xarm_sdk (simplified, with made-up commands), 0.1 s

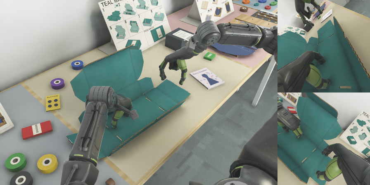R 481 -125 109, -13 15 -98, 97 24 -10, 60, tips 15 10 124, 24 84 125, 6 86 125, -10 40 66, -21 39 60. L 517 110 17, 13 3 -99, -32 95 -1, 58, tips 13 -10 124, 22 -83 124, 6 -82 125, -10 -41 64, -22 -39 59. Base. Camera 26 482 669, 56 -52 -65, -67 -74 2
right.set_servo_cartesian([480.6, -124.9, 108.9, -174.5, -10.2, 103.0])
right.set_gripper_position(528)
right.move_thumb(15.4, 10.1, 124.1)
right.move_index(23.8, 83.7, 125.2)
right.move_middle(6.2, 86.0, 125.4)
right.move_ring(-9.9, 40.0, 66.3)
right.move_little(-21.3, 39.0, 59.9)
left.set_servo_cartesian([517.0, 109.6, 17.3, -179.4, 7.6, -161.5])
left.set_gripper_position(510)
left.move_thumb(12.6, -9.7, 124.2)
left.move_index(22.0, -82.7, 124.4)
left.move_middle(6.3, -81.9, 125.1)
left.move_ring(-9.5, -40.8, 64.2)
left.move_little(-21.7, -38.8, 58.7)
base.move(0.0, 0.0, 0.0)

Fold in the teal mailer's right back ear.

right.set_servo_cartesian([525.1, -158.7, 100.7, -169.6, -15.3, 104.2])
right.set_gripper_position(499)
right.move_thumb(15.4, 13.5, 124.1)
right.move_index(23.8, 81.1, 125.2)
right.move_middle(6.2, 83.3, 124.9)
right.move_ring(-9.9, 40.0, 65.3)
right.move_little(-21.3, 39.0, 58.9)
left.set_servo_cartesian([513.7, 112.3, -3.0, -180.1, 6.7, -162.0])
left.set_gripper_position(485)
left.move_thumb(14.6, -12.1, 124.7)
left.move_index(23.9, -82.1, 125.0)
left.move_middle(6.2, -82.0, 125.1)
left.move_ring(-9.5, -40.9, 63.5)
left.move_little(-21.5, -38.8, 58.8)
